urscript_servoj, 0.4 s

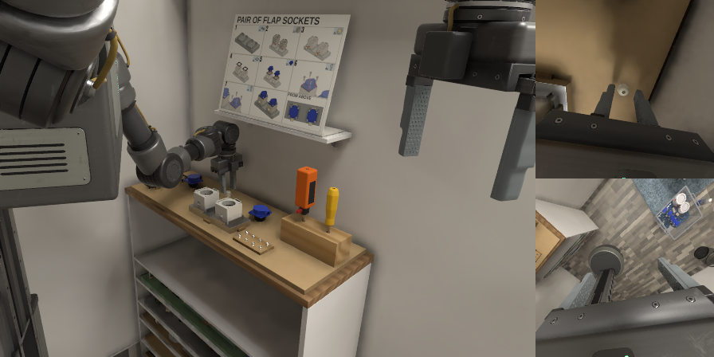R joints -28 136 36 114 -71 35 145, 441 -396 467, 0 0 -100, 0 -100 0, 110. L joints 20 14 43 81 -16 -100 88, 457 580 49, 7 4 -100, 89 45 8, 35. Torso joints 918. Base. Camera 163 -661 570, 32 88 -35, 95 -32 5
servoj([-0.4811, 2.3668, 0.6322, 1.9926, -1.2403, 0.6135, 2.5363]) # right
rq_move(0) # right
servoj([0.3450, 0.2381, 0.7539, 1.4105, -0.2736, -1.7537, 1.5285]) # left
rq_move(175) # left
set_torso([0.918])
set_base([0.000, 0.000, 0.0000])

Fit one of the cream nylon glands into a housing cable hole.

servoj([0.3703, 0.2675, 0.7209, 1.3289, -0.2629, -1.7841, 1.5410]) # left
set_base([0.000, 0.000, 0.0002])
